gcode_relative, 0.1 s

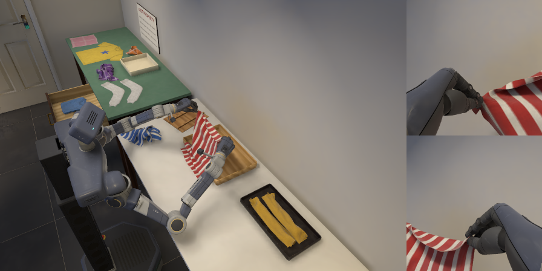R 687 -146 1102, 45 75 -48, 70 3 71, 0, tips 14 41 125, 23 49 125, 4 48 126, -13 47 122, -28 49 110. L 687 164 1103, 73 -4 -68, -68 4 -73, 0, tips 14 -43 125, 23 -47 125, 3 -55 127, -13 -47 122, -27 -48 109. Base. Camera 8 -1096 2159, 38 65 -66, 87 -50 0

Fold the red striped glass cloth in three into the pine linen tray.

T1 G91 G1 X5.5 Y0.7 Z-6.3 A0.1 B0.0 C-0.5 S0.0
T2 G91 G1 X4.8 Y0.3 Z-5.0
